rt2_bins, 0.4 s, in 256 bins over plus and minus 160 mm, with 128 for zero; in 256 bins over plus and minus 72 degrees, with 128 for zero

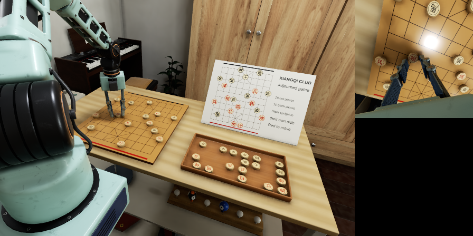R 533 220 813, 0 0 -100, 59 -81 0, 35. Base. Camera -115 -260 1306, 80 23 -55, 32 -95 6

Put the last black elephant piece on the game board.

0 122 87 155 128 129 143 189 128 128 128
